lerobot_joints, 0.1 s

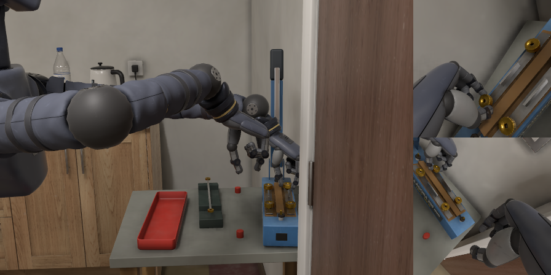R joints 103 45 -96 102 -108 66 -128, 596 -156 202, 0 1 -100, 98 20 0, 15, tips 15 26 124, 15 68 125, 7 43 74, -10 41 66, -21 39 60. L joints 80 8 -75 38 77 -56 -6, 750 54 81, -3 2 -100, -83 55 3, 8, tips 15 -30 124, 16 -62 126, 7 -44 68, -10 -40 60, -21 -40 54. Torso joints 679. Base. Camera 375 -1163 525, 13 96 -24, 99 -14 -2
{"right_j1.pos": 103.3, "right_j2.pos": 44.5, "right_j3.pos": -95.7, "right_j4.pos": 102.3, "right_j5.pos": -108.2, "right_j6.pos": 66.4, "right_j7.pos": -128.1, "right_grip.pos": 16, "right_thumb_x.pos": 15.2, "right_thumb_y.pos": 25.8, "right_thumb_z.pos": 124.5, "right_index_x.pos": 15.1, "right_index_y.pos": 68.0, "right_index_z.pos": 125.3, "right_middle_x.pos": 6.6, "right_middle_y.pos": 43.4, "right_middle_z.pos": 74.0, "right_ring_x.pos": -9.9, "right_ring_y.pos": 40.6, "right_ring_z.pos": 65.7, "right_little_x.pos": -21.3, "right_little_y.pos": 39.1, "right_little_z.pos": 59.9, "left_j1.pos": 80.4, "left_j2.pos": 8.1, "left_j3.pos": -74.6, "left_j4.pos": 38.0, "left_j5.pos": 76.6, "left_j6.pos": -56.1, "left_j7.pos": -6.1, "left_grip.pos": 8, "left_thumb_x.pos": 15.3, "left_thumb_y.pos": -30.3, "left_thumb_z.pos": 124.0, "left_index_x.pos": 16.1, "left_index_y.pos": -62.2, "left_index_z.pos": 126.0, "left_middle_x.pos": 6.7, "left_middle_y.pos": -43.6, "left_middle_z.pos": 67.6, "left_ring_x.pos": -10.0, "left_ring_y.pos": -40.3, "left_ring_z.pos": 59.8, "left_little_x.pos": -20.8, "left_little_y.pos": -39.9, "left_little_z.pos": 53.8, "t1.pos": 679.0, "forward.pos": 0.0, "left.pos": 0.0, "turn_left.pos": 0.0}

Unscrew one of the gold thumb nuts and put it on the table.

{"right_j1.pos": 103.3, "right_j2.pos": 44.5, "right_j3.pos": -95.7, "right_j4.pos": 102.4, "right_j5.pos": -108.2, "right_j6.pos": 66.5, "right_j7.pos": -128.0, "right_grip.pos": 15, "right_thumb_x.pos": 14.9, "right_thumb_y.pos": 26.1, "right_thumb_z.pos": 124.5, "right_index_x.pos": 14.9, "right_index_y.pos": 67.9, "right_index_z.pos": 125.2, "right_middle_x.pos": 6.6, "right_middle_y.pos": 43.5, "right_middle_z.pos": 73.8, "right_ring_x.pos": -9.9, "right_ring_y.pos": 40.7, "right_ring_z.pos": 65.4, "right_little_x.pos": -20.7, "right_little_y.pos": 39.3, "right_little_z.pos": 59.2, "left_j1.pos": 80.6, "left_j2.pos": 8.4, "left_j3.pos": -74.5, "left_j4.pos": 38.6, "left_j5.pos": 76.6, "left_j6.pos": -56.4, "left_j7.pos": -5.8, "left_grip.pos": 0, "left_thumb_x.pos": 16.2, "left_thumb_y.pos": -44.6, "left_thumb_z.pos": 119.5, "left_index_x.pos": 17.9, "left_index_y.pos": -45.8, "left_index_z.pos": 120.4, "left_middle_x.pos": 6.7, "left_middle_y.pos": -43.6, "left_middle_z.pos": 64.6, "left_ring_x.pos": -10.0, "left_ring_y.pos": -41.3, "left_ring_z.pos": 56.8, "left_little_x.pos": -20.8, "left_little_y.pos": -39.9, "left_little_z.pos": 51.8, "t1.pos": 678.9, "forward.pos": 0.0, "left.pos": 0.0, "turn_left.pos": 0.0}
